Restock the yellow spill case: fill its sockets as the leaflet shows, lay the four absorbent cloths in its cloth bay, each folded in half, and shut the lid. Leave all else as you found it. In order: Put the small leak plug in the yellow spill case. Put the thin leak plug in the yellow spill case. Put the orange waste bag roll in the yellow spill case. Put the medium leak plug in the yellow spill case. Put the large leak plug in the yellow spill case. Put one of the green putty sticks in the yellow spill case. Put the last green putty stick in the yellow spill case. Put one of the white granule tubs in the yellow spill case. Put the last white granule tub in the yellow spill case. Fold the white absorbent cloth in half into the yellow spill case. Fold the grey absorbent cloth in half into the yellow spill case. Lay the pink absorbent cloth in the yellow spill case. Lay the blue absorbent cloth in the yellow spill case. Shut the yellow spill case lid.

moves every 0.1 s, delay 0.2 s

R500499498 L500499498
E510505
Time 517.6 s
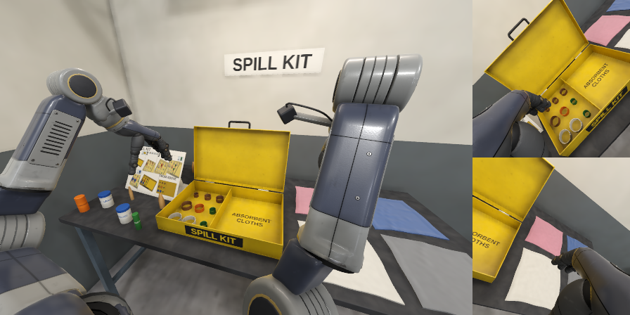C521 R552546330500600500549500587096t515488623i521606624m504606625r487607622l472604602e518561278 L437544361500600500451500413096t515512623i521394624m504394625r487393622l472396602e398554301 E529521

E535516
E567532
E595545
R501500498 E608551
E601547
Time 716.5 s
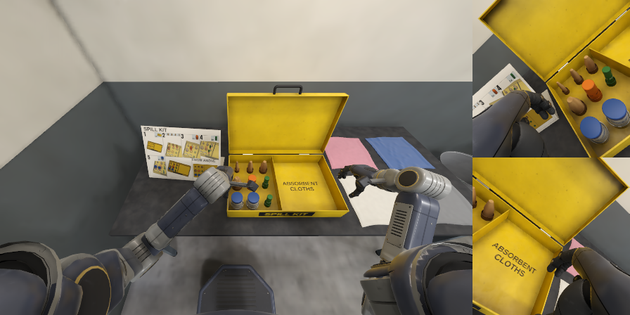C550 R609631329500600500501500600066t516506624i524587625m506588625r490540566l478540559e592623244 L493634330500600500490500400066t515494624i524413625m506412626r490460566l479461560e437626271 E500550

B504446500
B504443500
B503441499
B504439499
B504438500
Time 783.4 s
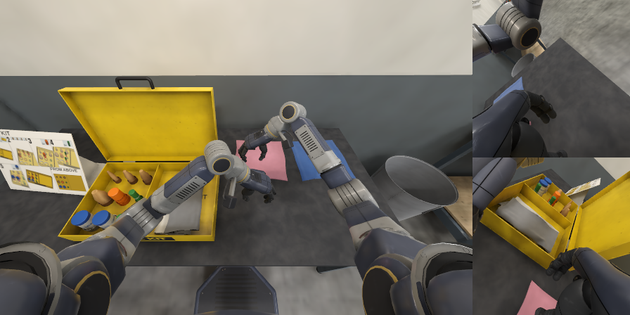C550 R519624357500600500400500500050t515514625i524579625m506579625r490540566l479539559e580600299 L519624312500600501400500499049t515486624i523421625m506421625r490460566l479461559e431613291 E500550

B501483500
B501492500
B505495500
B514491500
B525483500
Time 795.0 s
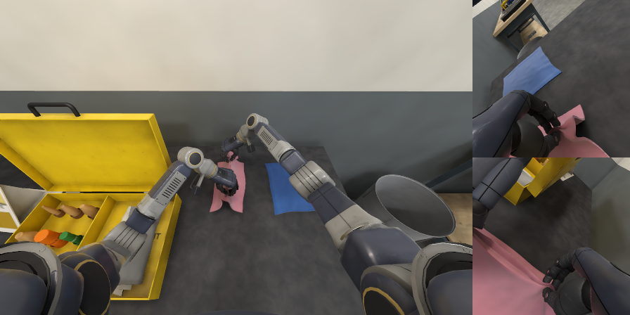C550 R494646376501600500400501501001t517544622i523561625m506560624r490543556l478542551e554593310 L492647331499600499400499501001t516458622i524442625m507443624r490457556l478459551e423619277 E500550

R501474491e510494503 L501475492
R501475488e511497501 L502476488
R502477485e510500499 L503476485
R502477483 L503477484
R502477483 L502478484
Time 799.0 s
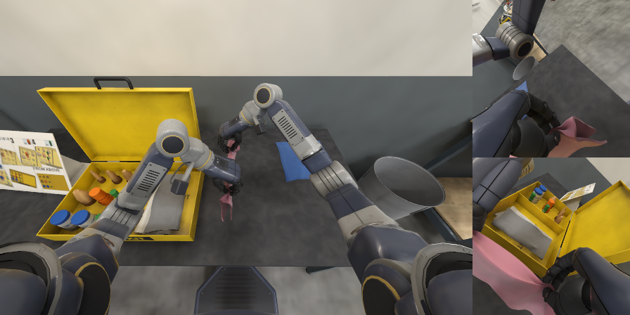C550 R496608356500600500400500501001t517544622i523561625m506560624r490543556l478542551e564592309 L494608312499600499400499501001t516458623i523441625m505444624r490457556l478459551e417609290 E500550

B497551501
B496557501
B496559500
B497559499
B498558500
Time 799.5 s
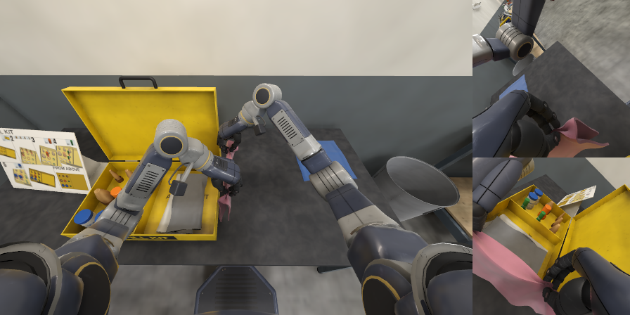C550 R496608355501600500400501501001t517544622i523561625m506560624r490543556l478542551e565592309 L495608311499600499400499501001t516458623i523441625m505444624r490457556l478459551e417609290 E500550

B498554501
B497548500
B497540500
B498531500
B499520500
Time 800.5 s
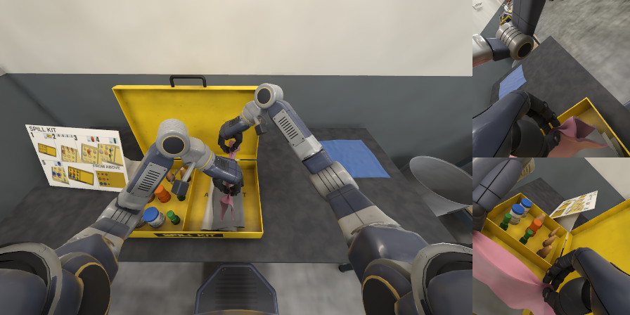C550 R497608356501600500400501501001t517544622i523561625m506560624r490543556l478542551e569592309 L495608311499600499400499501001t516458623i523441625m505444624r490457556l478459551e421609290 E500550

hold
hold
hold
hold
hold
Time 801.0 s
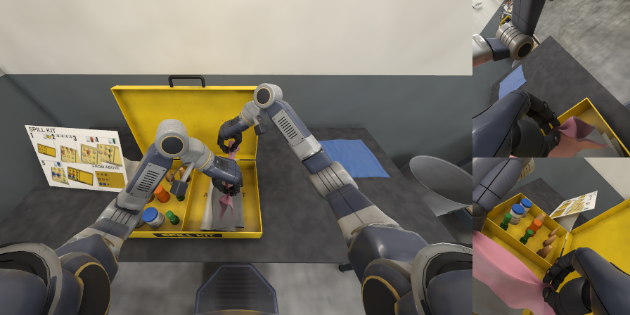C550 R497608355501600500400501501001t517544622i523561625m506560624r490543556l478542551e569592309 L495608311499600499400499501001t516458623i523441625m505444624r490457556l478459551e421610290 E500550

hold
hold
hold
R506503499 L506502499
R512506499 L512506499
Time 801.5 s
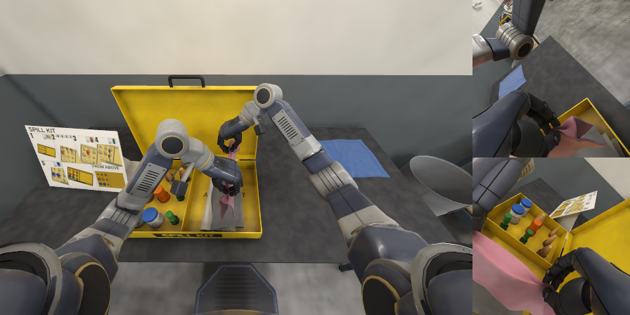C550 R497608355501600500400501501001t517544622i523561625m506560624r490543556l478542551e568592309 L495608311499600499400499501001t516458623i523441625m505444624r490457556l478459551e420609290 E500550

R517508499 L518509499
R520510500 L521511498
R522512500 L522511498
R522512500 L522511499501500499500
R521511500 L521511499
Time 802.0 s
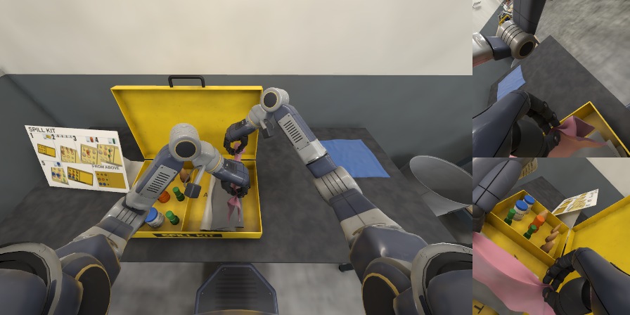C550 R504612356501600500400501501001t517544622i523561625m506560624r490543556l478542551e573597305 L503613311499600499400499501001t516458623i523441625m505444624r490457556l478459551e425611291 E500550

R519511499 L521511498
R516514499 L518513498
R512517500 L514515499
R506520499 L508518499
R500521499500500500500 L502521498
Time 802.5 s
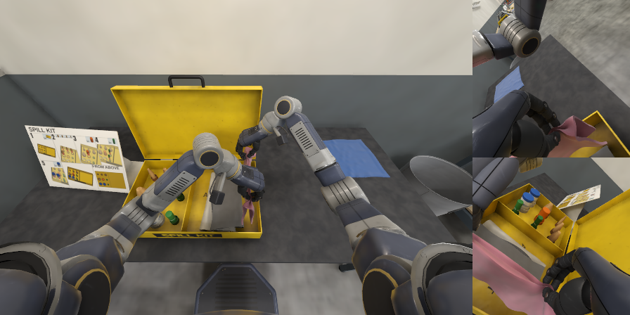C550 R515620356501600500400501501001t517544622i523561625m506560624r490543556l478542551e577601300 L514620311499600500400499501001t516458623i523441625m505444624r490457556l478459551e430613291 E500550

R493519499 L495520499501499499500
R488515499500500498500 L489517499501499498500
R482511499500500497500 L482513499500500497500e488511477
R478509499500500496500e490495508 L478510499500500496500
R477509499501500496500 L477509499500500496500
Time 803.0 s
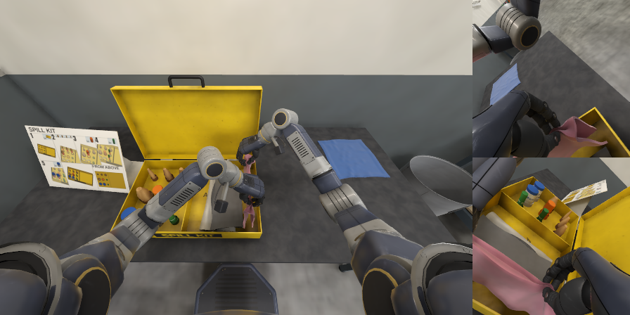C550 R512630356502600500400502501001t517544622i523561625m506560624r490543556l478542551e574604299 L512630311502600500400502500001t516458623i523441625m505444624r490457556l478459551e427619281 E500550

R477509499501500497500m499489495 L477510499500501497500
R479512499500500497500 L478512499500501497500
R480513499500500497500 L480513499500500497500
R481514499500500497500 L480514499500500498500
R481514499501500498500 L480515499500500498500
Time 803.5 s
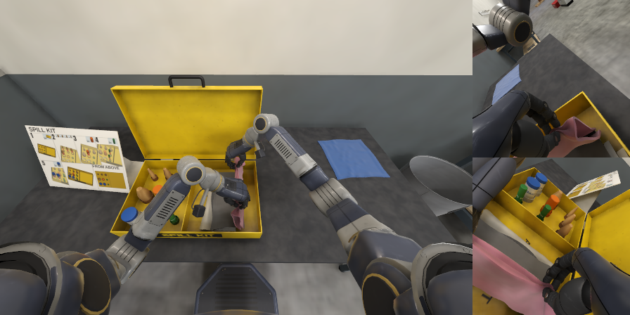C550 R500637356509600500400509500001t516544622i523561624m506559624r490543556l478542551e568603302 L500636312509600500400509501001t516458623i523441625m505444625r490457556l478459551e426626264 E500550

R481514499501500498500 L480515499500500498500
R481514499500500497500 L480515498500500498500
R481513499500500497500 L480514499500500498500
R480513499501500498500 L481514499499500498500
R480514499501500498500 L481515499499500498500
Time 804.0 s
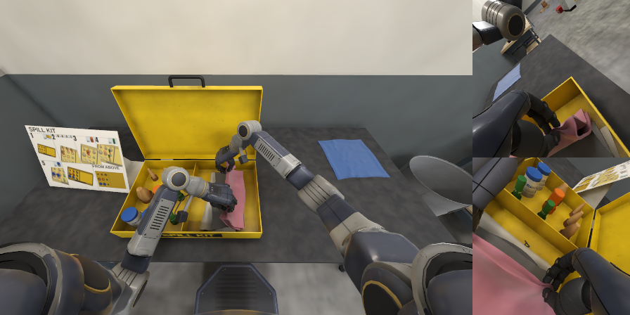C550 R490645357515599500401515500001t516544622i523561624m506559624r490543556l478542551e559602305 L489645312514599501401514501000t516458623i523441625m505444625r490457556l478459551e432630250 E500550

R481514499500500498500 L480514499500500497500e509502489
R481514499500500498500 L480514498e507501491
R482513499501500498500 L481514498500500498500t503475488
R486510499501500498500 L486510499
R491506499 L491506499500500499500
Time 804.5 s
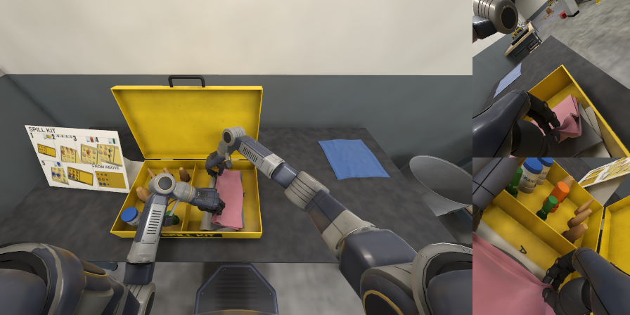C550 R479653357519598500402519500001t516544622i523560624m506559624r490543556l478542551e549599306 L479653312519598500402519501000t516458622i523441625m505444625r490457556l478459551e438631243 E500550

R496502499m500489495 L496503499m501513493
hold
hold
Li497515494
L500500498
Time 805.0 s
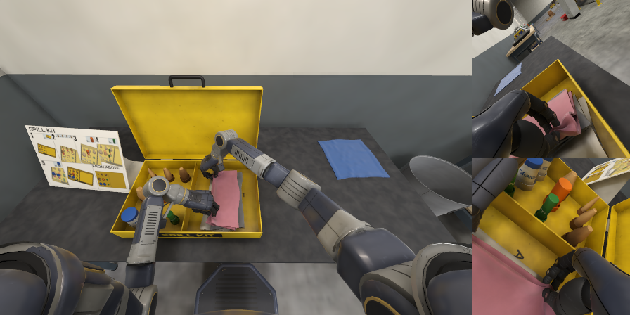C550 R475656357520598500402520500001t517543622i523560624m507559624r490543556l478542551e546599306 L475656312521598500402521500000t517457623i524441625m507444625r490457556l478459551e439631243 E500550

Rt501514493i499492497m499494497r500499502l500499501 Lt501485493i498510497m498507496r500501502l500500501
Rt499496500i500501500m499503500r500499503l500499503 Lt499503499i499499499m498497499r500501504l500501503
Rt498484502i500507501m500509502r500498508l501497506 Lt498516501i500492500m499489500r500503507l500501505
Rt498482502i500508501m500510502r500499505l501498507 Lt499518502i500491500m500488501r500502508l501501504
Rt499483502i500507501 Lt499517502i500491500m500489501
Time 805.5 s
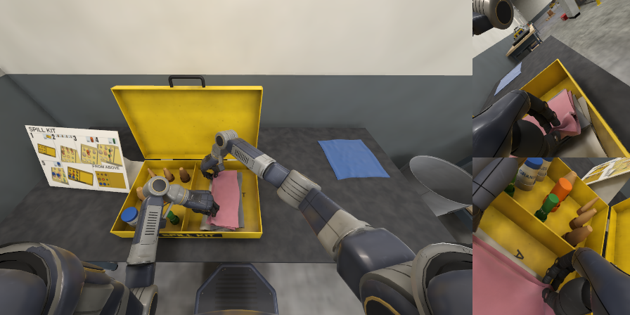C550 R475656357520598500402520500005t516541622i524561624m506560624r490542558l478541553e546599306 L475656312521598500402521500004t516459622i524440625m506441624r490458559l478459553e439631243 E500550

Rt500493501i500503500m500503500r500500502l500500503 Lt500507501i500497500m500496500l500500502
Rr500500502 Lt500501500m501500500
Rt500501500m500499500 Lm500502500r500500501l500500502
Rr500500502
Rt500501500 Lt500499500
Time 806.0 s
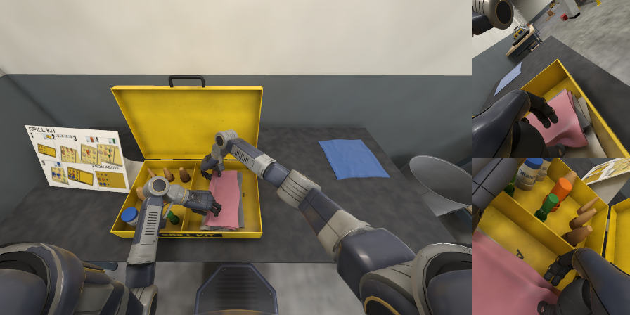C550 R475656357520598500402520500030t515524624i524569625m506569625r490541564l479539559e546599306 L475656312521598500402521500030t515476624i524431625m507431625r490460566l478460557e439631243 E500550

hold
Ll500501501
R501498499t500496500i500504500m500505500 L500498499t500505500i500495500m500495500
R499490499t500489500i500510500m500511500 L499490499t500511500i500489500m500489500
R498480499i500510500 L498481499l501500501
R499471499500500501500e504491506 L500472498500500502500
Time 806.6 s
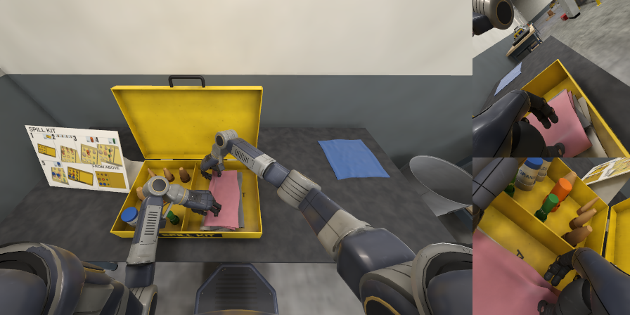C550 R475654357520598500402520500036t515522625i524573625m506573625r490541566l479539559e546598307 L475654312521598500402521500036t515479624i524427625m506427625r490460566l478461559e438631243 E500550

R502466499500500503500e509491507 L502466498500500504500
R507465498500500506500 L506465499500500506500
R511465499500500509500 L511465499500500508500
R513465499499500510500 L513465499500500509500
R513466499499500509500 L513466499500500509500
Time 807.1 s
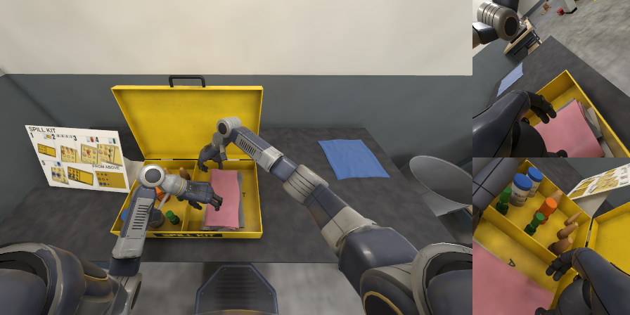C550 R477636357511599501401511500050t515514624i524579625m506579625r490541566l479539559e553596309 L476636312511599500401511500050t515486624i524421625m506421625r490460566l479461560e424627254 E500550

R510473499500500507500 L510474499500500507500
R506482499500500505500 L507483498500500504500
R503492498 L503492498
R501498498 L501497499
L500499499500500500500
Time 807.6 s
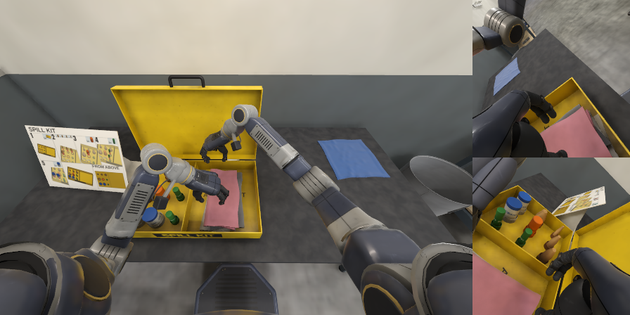C550 R480624356500600500400500500050t515514624i524579625m506579625r490541566l479539559e558597308 L480624311500600500400500501050t515486624i524421625m506421625r490460566l479461560e416620269 E500550

hold
R501499499
hold
B500497500
B500490500
L502500499 B501479500
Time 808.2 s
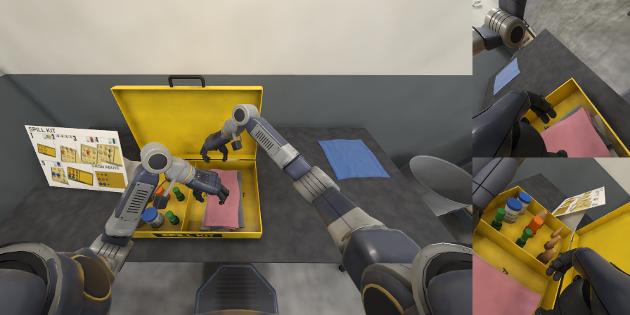C550 R481624356500600500400500500050t515514624i524579625m506579625r490541566l479539559e559597308 L480624311500600500400500501050t515486624i524421625m506421625r490460566l479461560e416620269 E500550

B502467500
B502457501
B502449501
B503443500
B503439500
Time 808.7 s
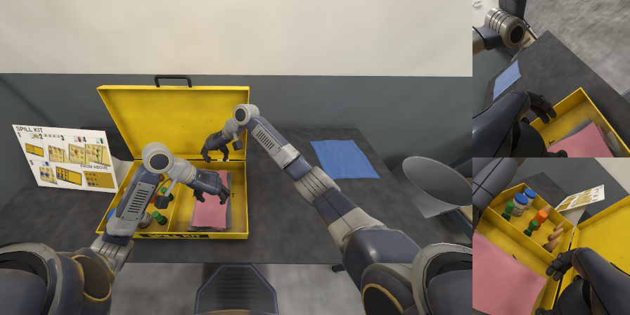C550 R481624356500600500400500500050t515514624i524579625m506579625r490541566l479539559e559597308 L481624311500600500400500501050t515486624i524421625m506421625r490460566l479461560e417620269 E500550

B503437501
B503436501
B503437500
B503441500
B503446500
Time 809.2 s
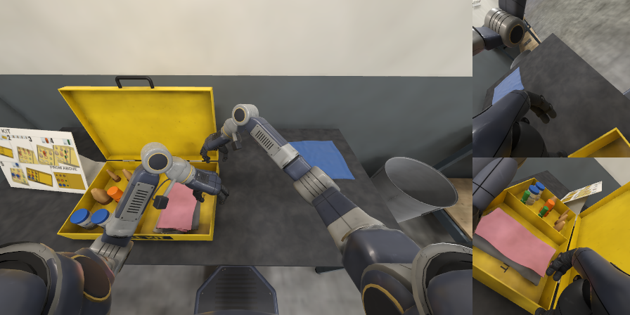C550 R481624356500600500400500500050t515514624i524579625m506579625r490541566l479539559e558597308 L480624311500600500400500501050t515486624i524421625m506421625r490460566l479461560e416620269 E500550

B502453500
B501462500
B501473500
B501484501
B501493501
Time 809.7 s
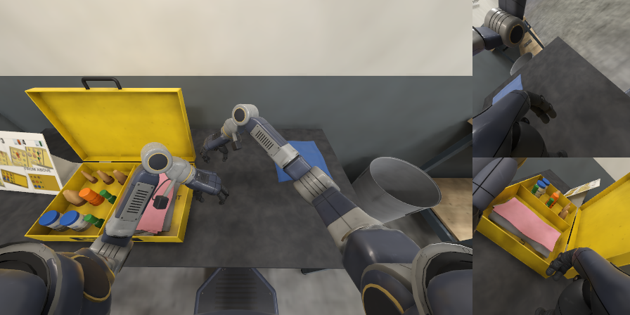C550 R480624356499600500400499500050t515514624i524579625m506579625r490541566l479539559e556597308 L480624311499600500400499501050t515486624i524421625m506421625r490460566l479461560e414620269 E500550

B506494500
B516487500
B526478500
B534471501
B541466501
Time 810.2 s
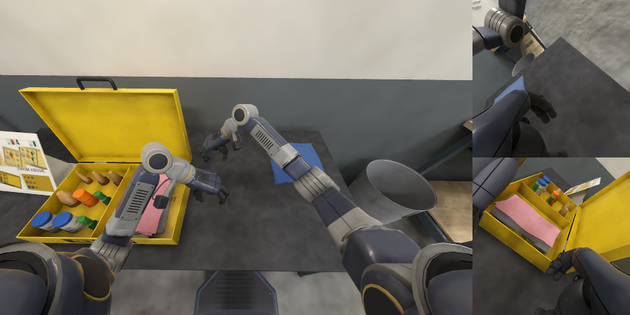C550 R481624357501600501400501500050t515514624i524579625m506579625r490541566l479539559e560597310 L481624313501600500400501501050t515486624i524421625m506421625r490460566l479461560e419620271 E500550

B545462501
B546461501
B544463501
B541466500
B535470500
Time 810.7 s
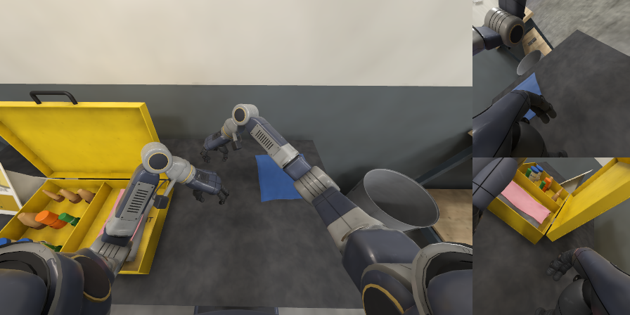C550 R480624356500600500400500500050t515514624i524579625m506579625r490541566l479539559e558597307 L480624311500600500400500501050t515486624i524421625m506421625r490460566l479461560e416620268 E500550

B527477501
B518485501
hold
hold
hold
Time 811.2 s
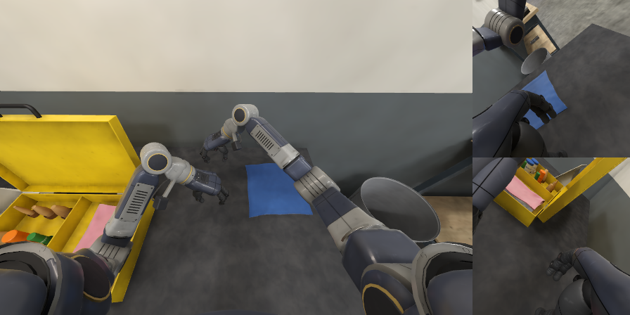C550 R480624356499600500400499500050t515514624i524579625m506579625r490541566l479539559e556597306 L480624311500600500400500501050t515486624i524421625m506421625r490460566l479461560e414620267 E500550

hold
hold
hold
hold
hold
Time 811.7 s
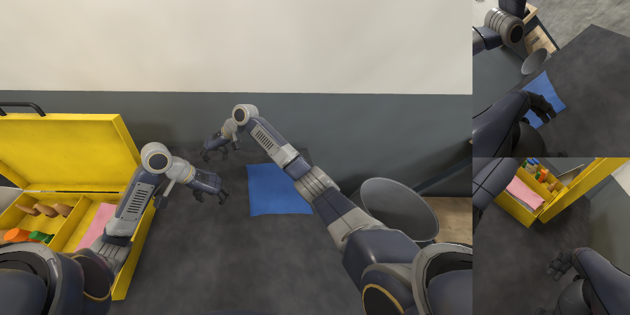C550 R481624357500600500400500500050t515514624i524579625m506579625r490541566l479539559e558597308 L480624312500600500400500501050t515486624i524421625m506421625r490460566l479461560e416620269 E500550

hold
hold
R510503501 L510503501
R520508504 L521508505
R529511507 L531511507
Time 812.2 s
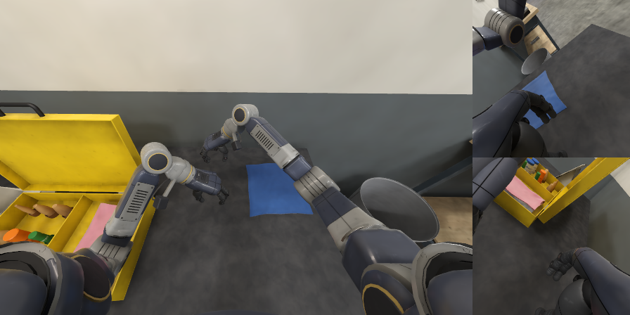C550 R482625357500600500400500500050t515514624i524579625m506579625r490541566l479539559e559597308 L482625312500600500400500501050t515486624i524421625m506421625r490460566l479461560e417620270 E500550

R534513508500499500500 L536513507500499500500
R536513508 L538514507
R536514507 L538514507
R536514507500499500500 L537513508501499500500
R536514507 L537513508
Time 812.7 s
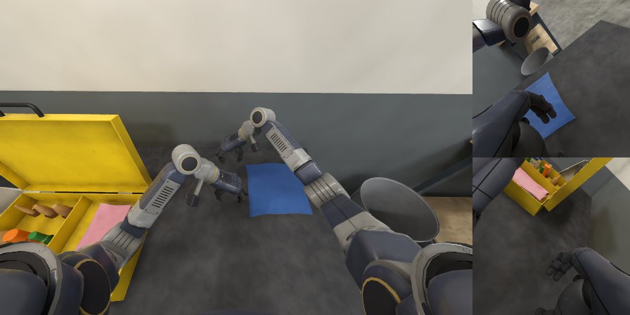C550 R500632361500600500400500500050t515514624i524579625m506579625r490541566l479539559e567601303 L501632316500600499400500500050t515486624i524421625m506421625r490460566l479461560e423619278 E500550

R535514508 L537514508501499499500
R535514508e513498498 L537514508e516494518
R535513508 L537513509501499499500
R535513508500499500500 L538514508
R535514508 L538514508
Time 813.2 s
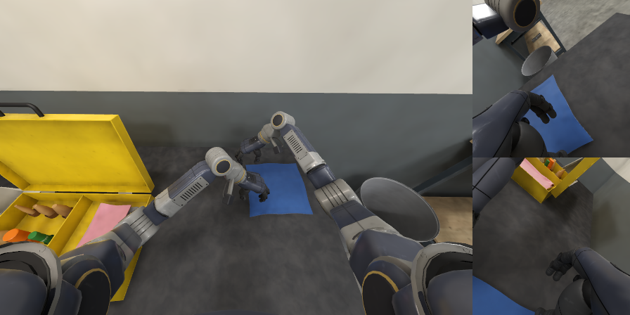C550 R519640366500600500400500499050t515514624i524579625m506579625r490541566l479539559e574602300 L521640321499600500400499499050t515486624i524421625m506421625r490460566l479461560e433616288 E500550

R535514508 L537513508501499499500
R534513507500499499500 L536513508
R534513507 L536514508
R530516507 L533516508500499499500
R525520505 L528519507
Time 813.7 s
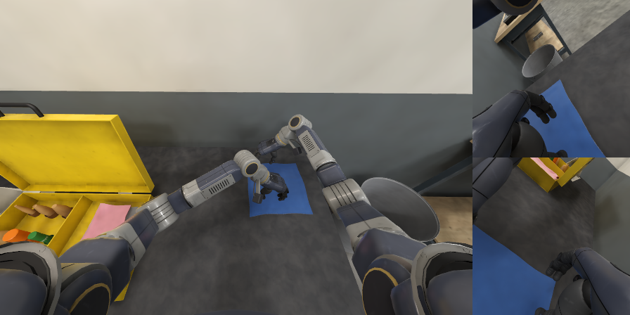C550 R539648371500600499400500497050t515514624i524579625m506579625r490541566l479539559e578600301 L542648326499600500400499498050t515486624i524421625m506421625r490460566l479461560e447611296 E500550

R516526503 L519526504501499499500
R508529501 L510530502e510501498
R502525499 L503526500
R500517499 L499518500
R499508499 L499509499
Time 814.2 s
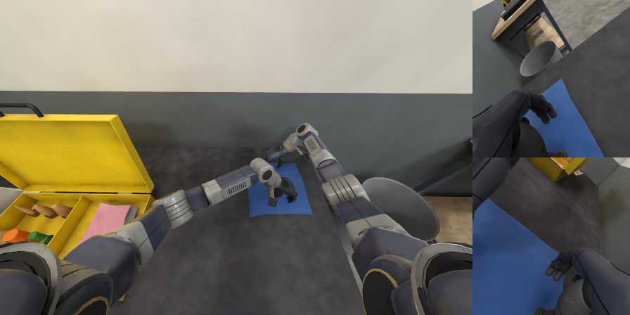C550 R547662373500600499400500497050t515514624i524579625m506579625r490541566l479539559e576598303 L551662328500600500400500497050t515486624i524421625m506421625r490460566l479461560e455611297 E500550

L499502499
hold
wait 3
R498499498 L498499499
R497499498
L498499499
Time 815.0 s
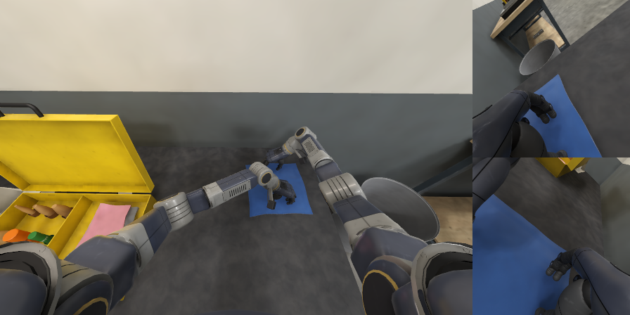C550 R547665373500600500400500497050t515514624i524579625m506579625r490541566l479539559e575598303 L551665328500600500400500497050t515486624i524421625m506421625r490460566l479461560e455611296 E500550

hold
hold
hold
R500501499 L499503499
R500505499500500502500 L499508499500500499500
R499505498 L500510499
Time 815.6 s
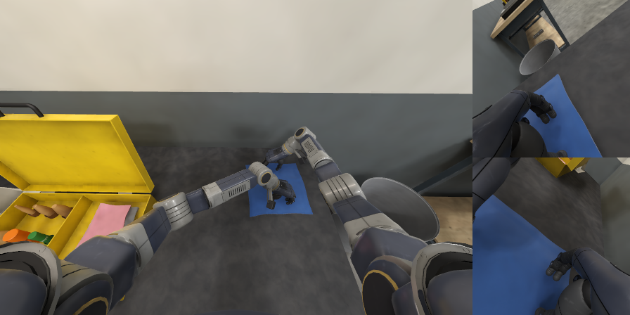C550 R547665373500600500400500497050t515514624i524579625m506579625r490541566l479539559e574598304 L551665328500600500400500497050t515486624i524421625m506421625r490460566l479461560e455612296 E500550

R499501498 L500506499500500499500
L499503499
R500499498 L498503499
R500501498 L499502499
R499502499 Lm500499500
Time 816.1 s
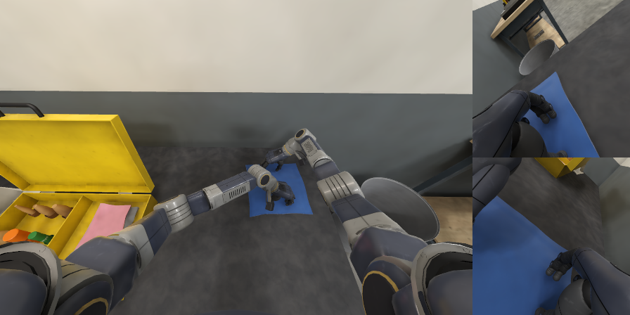C550 R547667373498600500400498497050t515514624i524579625m506579625r490541566l479539559e574598304 L551668328502600500400502497050t515486624i524421625m506421625r490460566l479461560e456612295 E500550

R499502499 Li500500501
R499502499 Lm500498501
R499503499t500503500i500499500m500499500 Lt500496500i500501500m500501500
R499503498t500509499i500496500m500496499r500500499l500500499 Lt501489499i500504499m500504499r500500498l500500498
Rt500514499i499494500m500494499r500500497l501500497 Lt501483498i499508499m500508499r500500497
